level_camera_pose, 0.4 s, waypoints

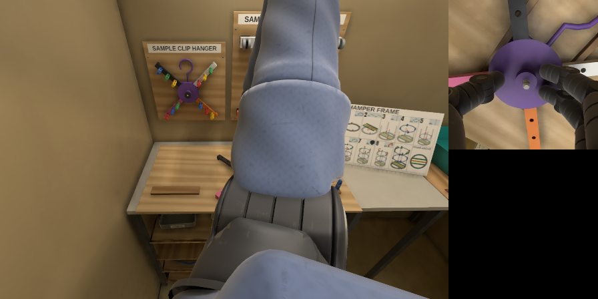R 102 668 697, -1 100 1, 82 0 57, 43, tips 0 -35 176, 15 30 178, -15 32 178. Base. Head -70 37. Camera 1550, 0 62 79, 100 0 0
R525667424499600501582500557043t500500500i500500500m500500500 B500500500 E500500

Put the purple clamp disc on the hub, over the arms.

R525667424499600501582500557042t500503500i500501500m500503501
